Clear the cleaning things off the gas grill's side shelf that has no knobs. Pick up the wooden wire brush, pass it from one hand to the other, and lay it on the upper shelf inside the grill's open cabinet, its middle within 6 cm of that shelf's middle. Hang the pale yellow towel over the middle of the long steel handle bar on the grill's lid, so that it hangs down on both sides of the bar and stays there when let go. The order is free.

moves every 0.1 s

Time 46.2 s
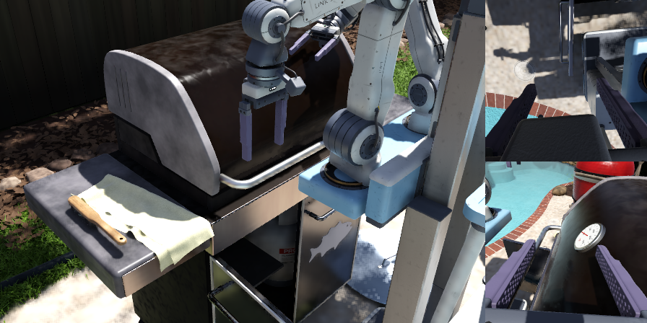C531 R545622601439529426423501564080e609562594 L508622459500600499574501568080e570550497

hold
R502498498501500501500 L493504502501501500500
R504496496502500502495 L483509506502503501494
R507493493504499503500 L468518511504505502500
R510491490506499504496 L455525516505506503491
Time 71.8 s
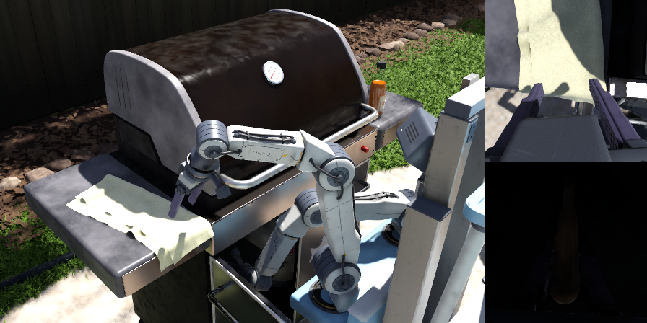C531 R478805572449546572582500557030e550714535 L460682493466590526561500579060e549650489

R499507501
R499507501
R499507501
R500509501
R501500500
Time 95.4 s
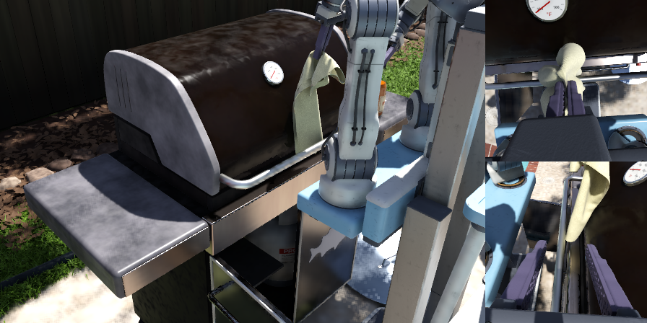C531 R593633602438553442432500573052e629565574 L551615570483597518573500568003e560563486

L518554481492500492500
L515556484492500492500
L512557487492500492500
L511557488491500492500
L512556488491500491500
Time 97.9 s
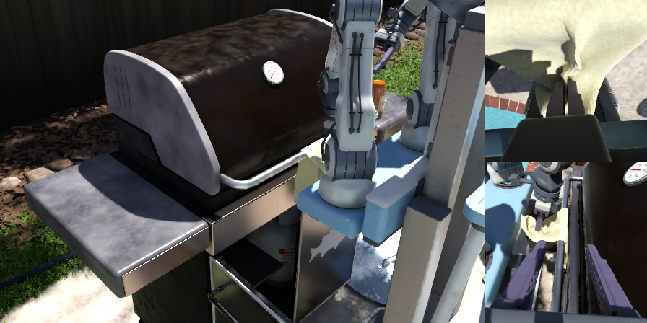C531 R593633602438553442432500573052e629565574 L571687548516597482573500568003e561566516

hold
hold
hold
hold
hold
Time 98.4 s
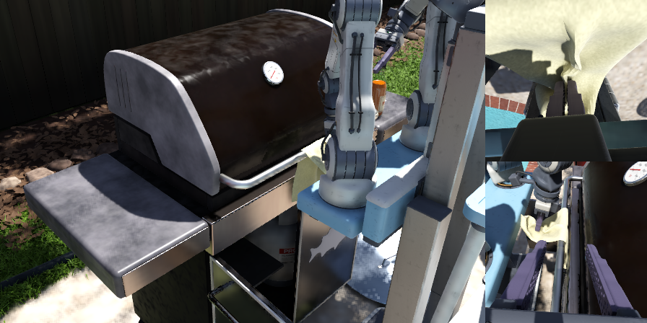C531 R593633602438553442432500573052e629565574 L571687548516597482573500568003e561566516

hold
hold
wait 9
L500500500500500499540
L500500500500500499540
L500500500500500500539
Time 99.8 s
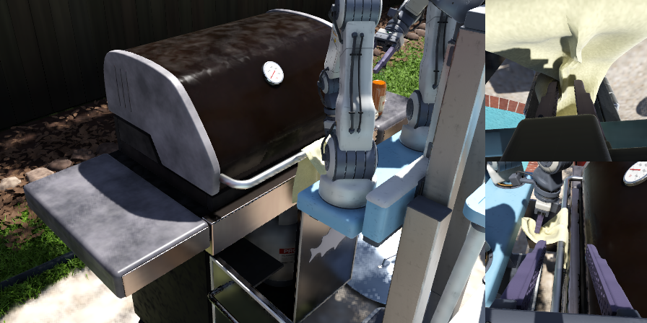C531 R593633602438553442432500573052e629565574 L571687548516597482573500568036e560566516

hold
L500498500
L498489502
L496477504
L490462507501500500500
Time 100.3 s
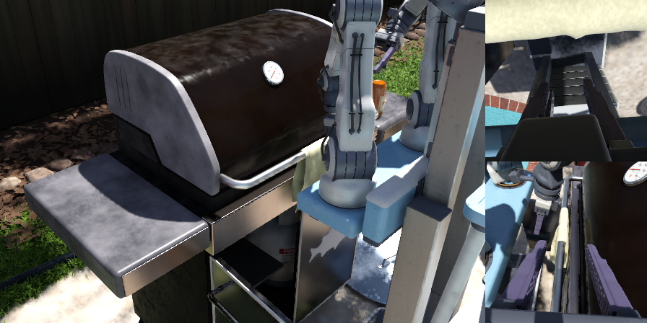C531 R593633602438553442432500573052e629565574 L571684549516597482573500568045e560566514

L485452508502500502500
L476448507504500504500
L468449505506500506500
L462451504507500507500
L459453503508500508500
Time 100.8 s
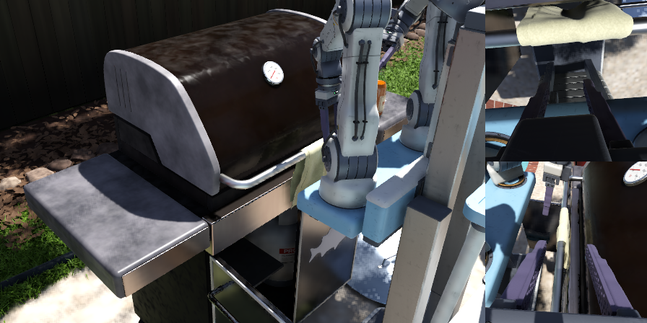C531 R593633602438553442432500573052e629565574 L561664552511599489573499568045e560563497

L458453503508500509500
L459455503509500509500
L464460503508500508500
L471469502506500506500
L482480501503500504500
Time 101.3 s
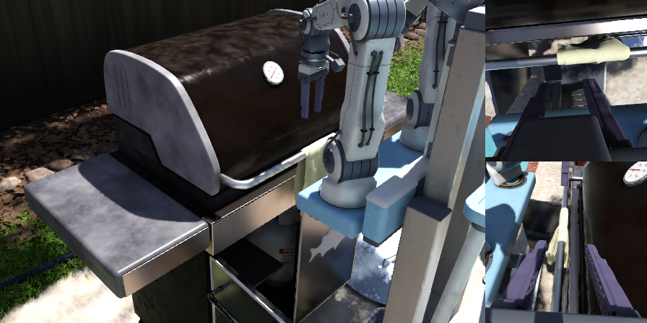C531 R593633602438553442432500573052e629565574 L545646553500600501573499568045e562563484

hold
hold
hold
hold
hold
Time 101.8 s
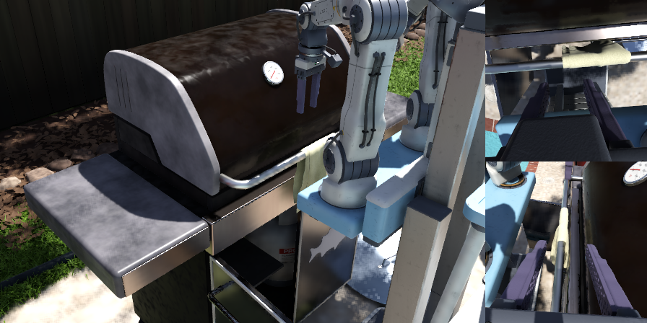C531 R593633602438553442432500573052e629565574 L543644553499600502573500568045e562563483

hold
hold
hold
hold
hold
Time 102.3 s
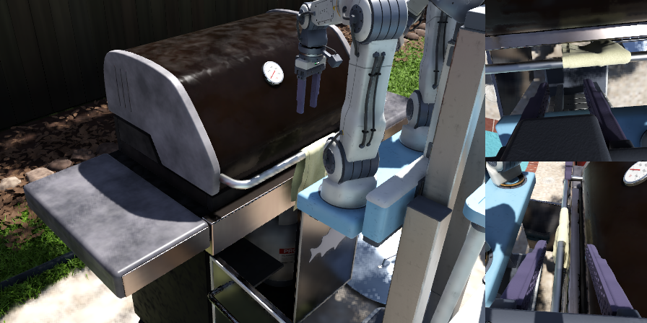C531 R593633602438553442432500573052e629565574 L543644553498600502573500568045e562563483

hold
hold
hold
hold
hold
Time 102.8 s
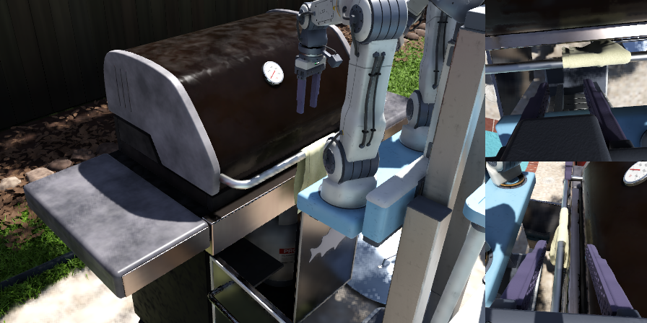C531 R593633602438553442432500573052e629565574 L543644553498600502573500568045e562563483

hold
hold
hold
hold
hold
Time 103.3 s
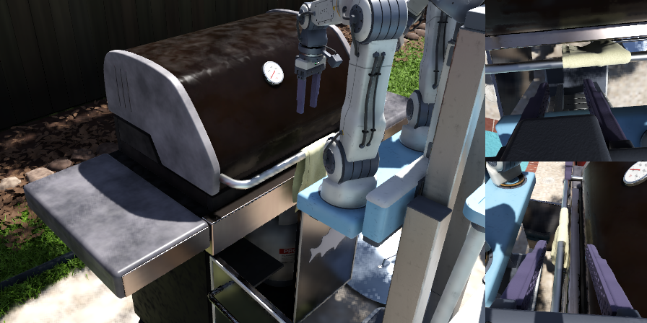C531 R593633602438553442432500573052e629565574 L543644553498600502573500568045e562563483

hold
hold
hold
hold
hold
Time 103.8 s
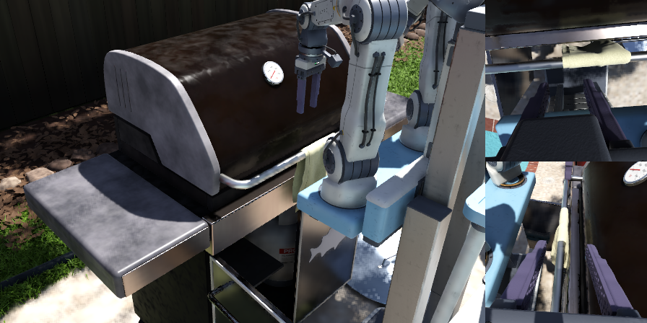C531 R593633602438553442432500573052e629565574 L543644553498600502573500568045e562563483

done
